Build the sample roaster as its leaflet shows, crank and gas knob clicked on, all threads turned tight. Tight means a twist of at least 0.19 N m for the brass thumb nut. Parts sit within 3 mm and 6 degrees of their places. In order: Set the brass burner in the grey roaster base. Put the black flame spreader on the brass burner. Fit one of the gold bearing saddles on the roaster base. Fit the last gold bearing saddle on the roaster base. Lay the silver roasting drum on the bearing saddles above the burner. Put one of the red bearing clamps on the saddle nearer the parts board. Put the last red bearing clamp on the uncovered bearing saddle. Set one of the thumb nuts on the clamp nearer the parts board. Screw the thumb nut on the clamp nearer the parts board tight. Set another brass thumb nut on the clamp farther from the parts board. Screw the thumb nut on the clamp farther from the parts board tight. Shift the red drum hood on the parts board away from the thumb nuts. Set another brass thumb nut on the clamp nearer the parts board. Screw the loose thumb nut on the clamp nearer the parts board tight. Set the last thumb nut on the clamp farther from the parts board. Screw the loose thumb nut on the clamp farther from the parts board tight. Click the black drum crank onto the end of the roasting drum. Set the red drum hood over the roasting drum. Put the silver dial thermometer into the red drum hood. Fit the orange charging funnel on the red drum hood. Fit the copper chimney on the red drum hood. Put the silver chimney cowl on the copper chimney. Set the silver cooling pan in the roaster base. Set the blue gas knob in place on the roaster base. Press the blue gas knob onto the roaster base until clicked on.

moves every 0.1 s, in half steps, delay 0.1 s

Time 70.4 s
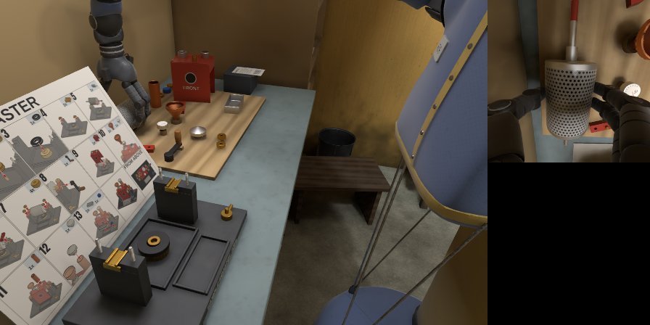C533 R415608473500600500596500471076t500451676i515549678m485549678e507482520

Rt500522496i500483498m500483498
Rt500531493i500476496m500475496
R502494498
R502490498t500531493i500475496m500474496
R502480498
R502468498
R502454498
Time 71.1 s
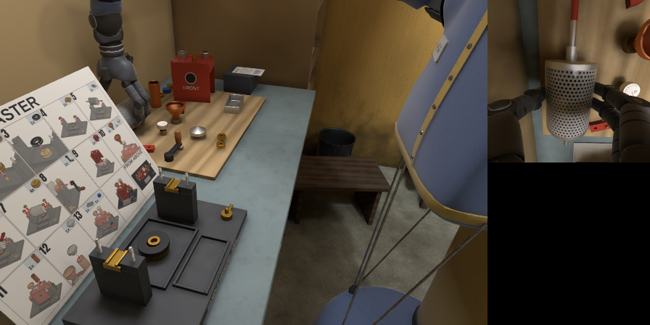C533 R415607474500600500596500471073t500452676i515548678m485548678e507482520

R502444498
R502428498e506464487
R502416498e510456486
R501400496e512452484
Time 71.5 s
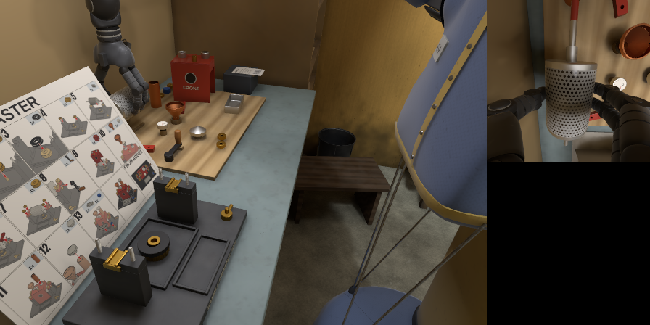C533 R415594474500600500596500471073t500452676i515548678m485548678e511472519

R502392498e514450484
R502388498e513450480
R501388496e513450476
R503388493e512450472
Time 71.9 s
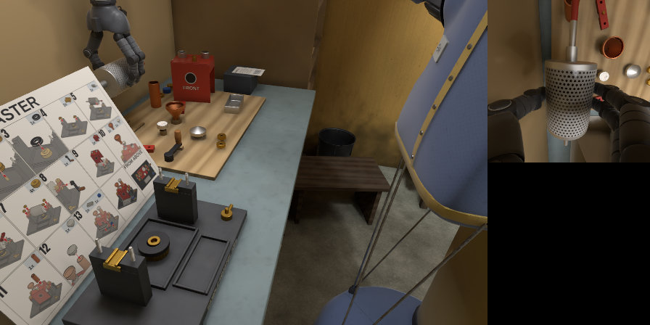C533 R415574474500600499596500471073t500452676i515548678m485548678e514463518

R506390485e511448466
R512396470e517434453
R519404453e517434449
R528422431e510452456
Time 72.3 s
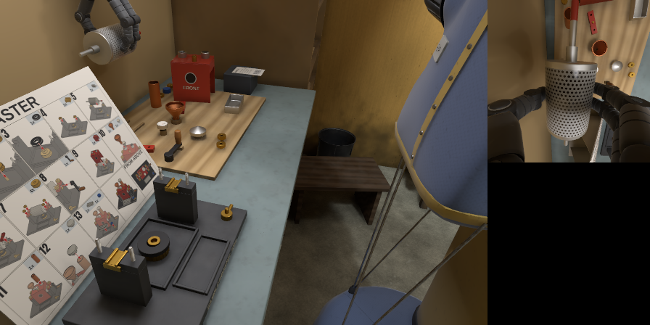C533 R416549469500600499596500471072t500452676i515548678m485548678e520445509

R534446416e510458456
R539472407e507462452
R540486401500498500500e500478462
R542496399e491494469
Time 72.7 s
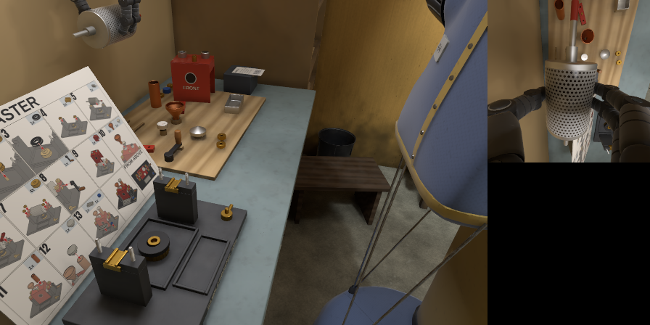C533 R423540454500600500596500471072t500452676i515548678m485548678e523438502

R542502399e488502471
R542504399e485504470
R541502397e483504466
R541502397e482506462
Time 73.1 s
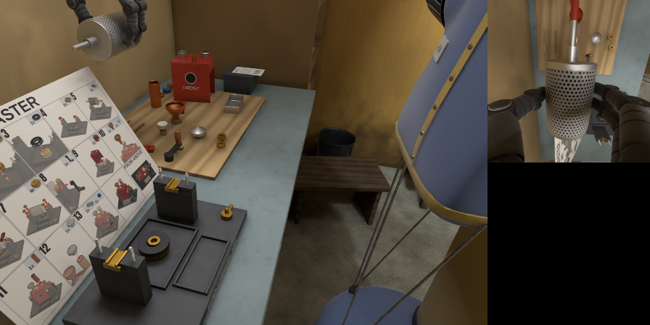C533 R431541432499600500596501472072t500452676i515548678m485548678e521436496

R542502399e482506460
R542502399500498500500e481506456
R540500399e481506454
R542504399e483508450
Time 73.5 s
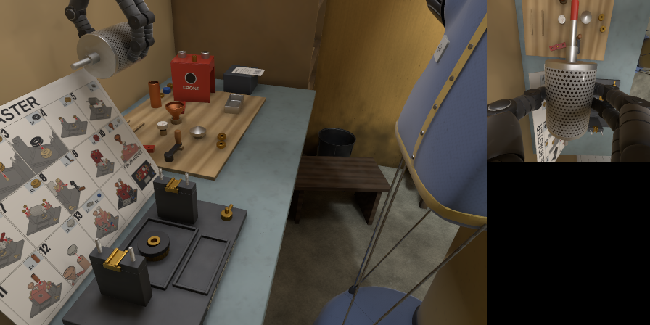C533 R441543407499600500596501473072t500452676i515548678m485548678e517436484

R542504401e484508448
R542502399e484508446
R542502399498498500500e483508442
R542508399e483510440
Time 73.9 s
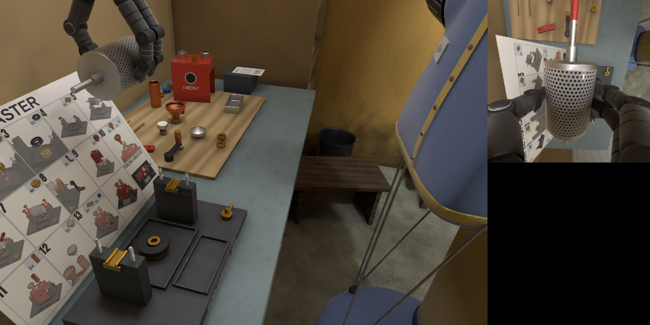C533 R449544389499600500596501473072t500452676i515548678m485548678e515437475

R540512401e483514438
R539526405e479522438
R537542412e475532441
R531562425e470542448
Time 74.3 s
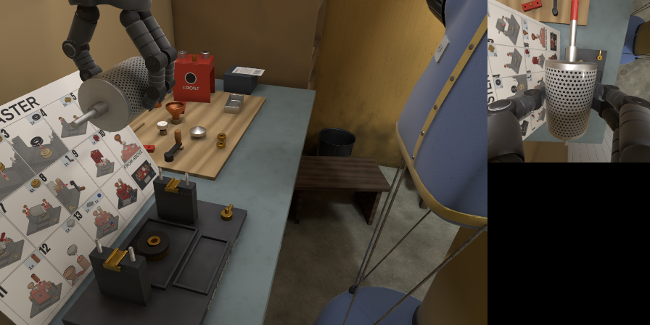C533 R458550365499600500596501474072t500452676i515548678m485548678e511441458

R524578442e466552459
R516590461e464558473
R511596478e465560483
R507588491
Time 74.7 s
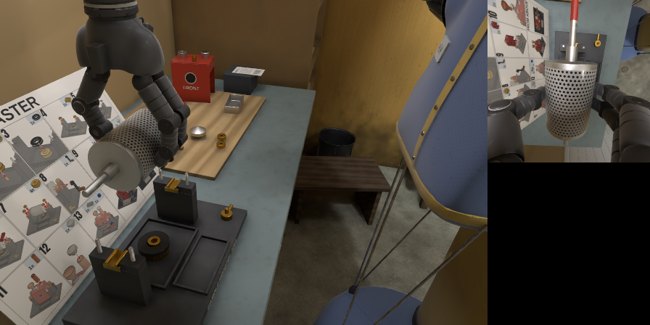C533 R462565354500600500596500473072t500452676i515548678m485548678e505449452

R504576497
R504558501e473556506
R504544501
R502532500
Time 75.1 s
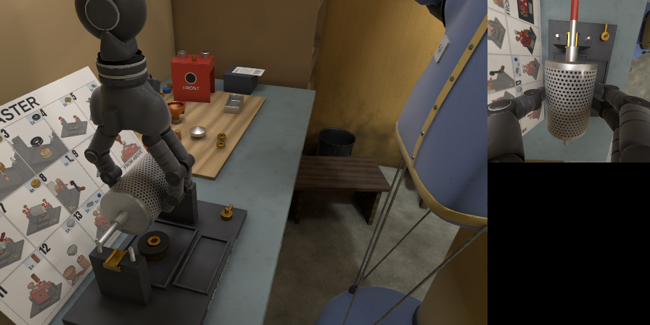C533 R463583353500600500596500473072t500452676i515548678m485548678e499460451

R502522500500498500500
R502510500
hold
hold
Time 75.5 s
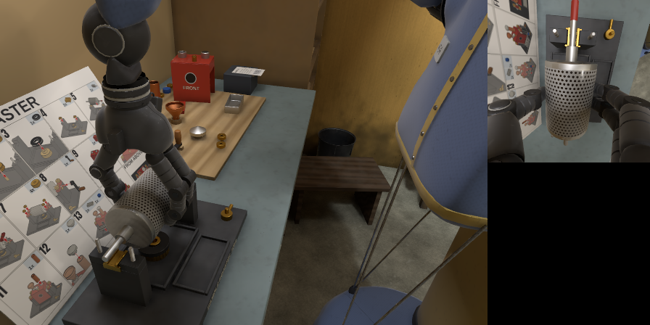C533 R463589353500600499597500474072t500452676i515547678m485548678e497465451

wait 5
R502498500
R502502502500502500500
R502504502
R502504502500502500500
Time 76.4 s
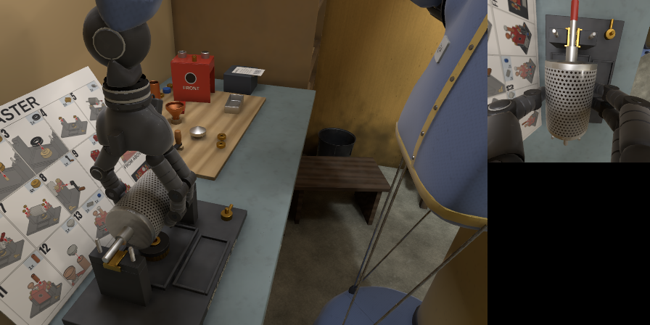C533 R463590354500600499596500473072t500452676i515547678m485548678e497465451

R502504500
R502504500
R504502499
R504502499
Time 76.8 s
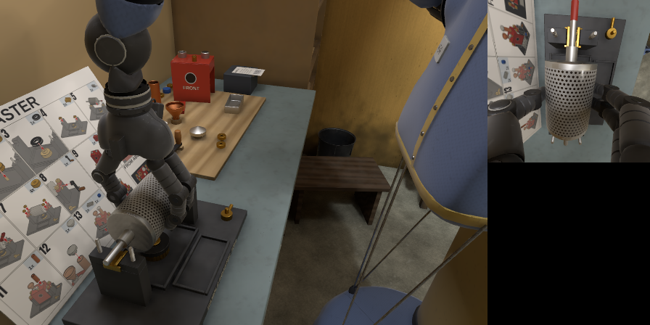C533 R463592354500600499596500473072t500452676i515547678m485548678e496467451

R502504498
R502504498
R502504500
R502504500
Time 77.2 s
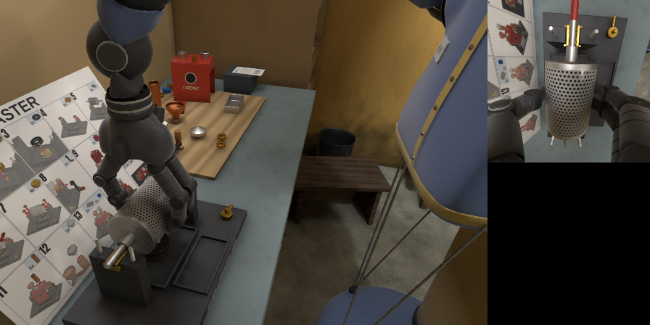C533 R463594354500600499596500473072t500452676i515547678m485548678e496468451

R502502500
hold
hold
R502496498
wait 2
R502496500
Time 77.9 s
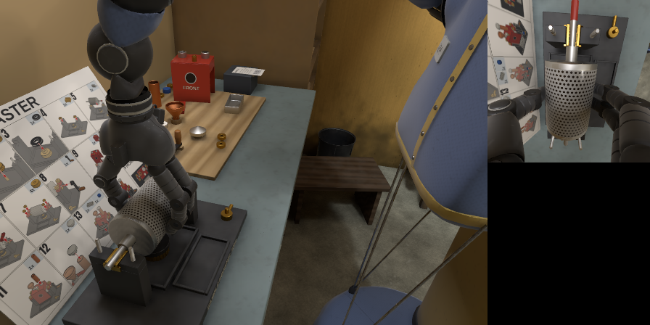C533 R463594354500600499596500473073t500452676i515548678m485548678e496468451

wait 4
R502498498t500522496i500482498m500482497
Rt500506500i500495500m500495500
Rt500499500i500501500m500501500
Rt500498500i500502500m500502500
Rt500497500i500503500m500503500
Rt500496500i500504500m500504500
Rt500494500i500505500m500505500
Rt500496500i500503500m500503500
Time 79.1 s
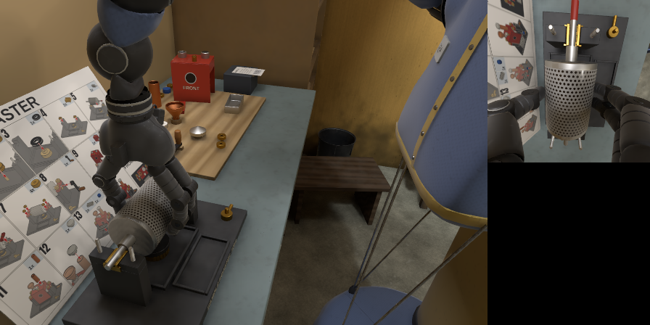C533 R463594354500600499596500473082t500447676i515552678m485552678e496469451

hold
hold
R502496500
R502488500
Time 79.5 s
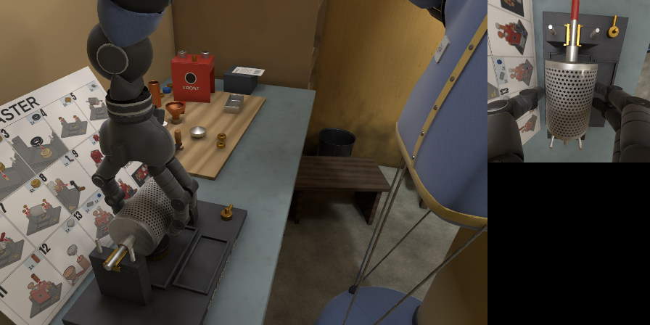C533 R463594354500600499596500473087t500444676i515554678m485554678e496469451

R502476500
R502460500
R502446500
R500432502
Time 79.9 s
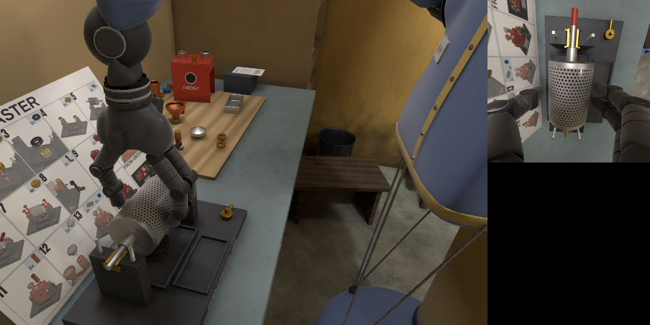C533 R463588354500600499596500473087t500444676i515554678m485554678e497466452

R498426510
R486432542502496500500e521456531
R475442575502492500500e522458555
R471450591500492500500e520466570
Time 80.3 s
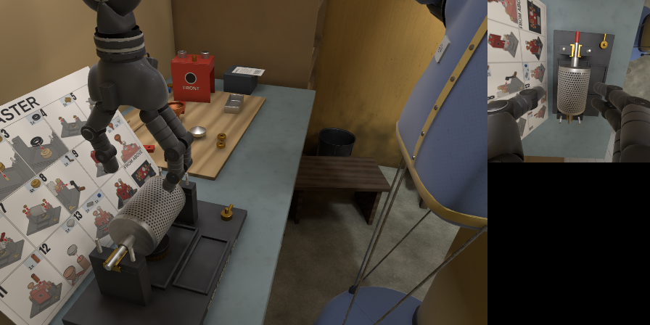C533 R461574360500600500597500475087t500444676i515554678m485554678e501457456

R470456595500492498500e520472570
R469458593500490498500
R469458591502490500500
R469458592502490500500
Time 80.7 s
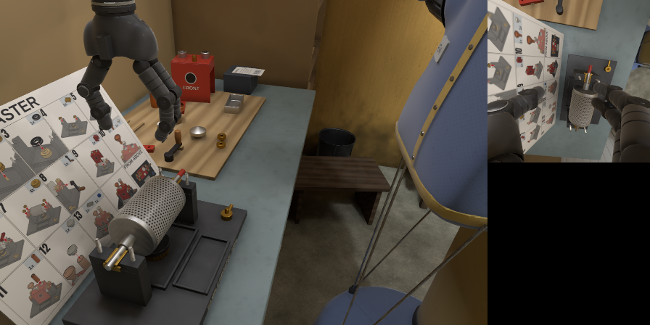C533 R453563384500600499598500483087t500444676i515554678m485554678e508448476

R471460591502490500500
R469460591502492500500
R469458591502492500500e527476545
R469458591500490498500e528476542
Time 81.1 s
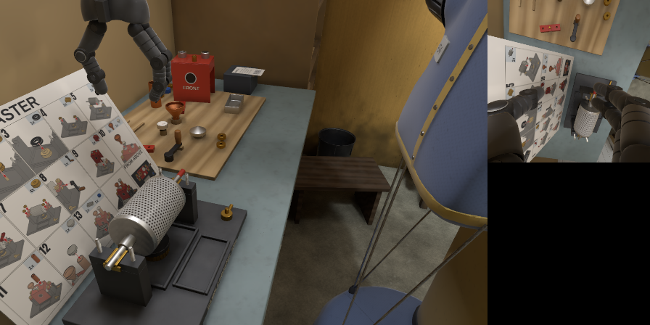C533 R446555404500600499599499490087t500444676i515554678m485554678e514443488

R469460593502490500500
R469462593502492500500
R469466592502492500500
R469484593502490500500
